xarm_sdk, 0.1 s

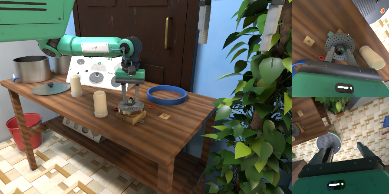R 357 -321 1118, 1 -1 -100, 0 -100 1, 110. L 440 82 840, -1 0 -100, -68 73 1, 39. Camera -37 -487 1167, 65 65 -39, 71 -70 1
right.set_servo_cartesian([356.8, -321.4, 1118.1, 179.5, -0.4, 0.1])
right.set_gripper_position(850)
left.set_servo_cartesian([439.7, 82.3, 839.9, 179.6, -0.4, -137.1])
left.set_gripper_position(301)

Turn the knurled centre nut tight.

right.set_servo_cartesian([356.7, -321.8, 1118.0, 179.5, -0.5, 0.1])
left.set_servo_cartesian([439.6, 82.0, 840.2, 179.5, -0.4, -119.6])
left.set_gripper_position(0)
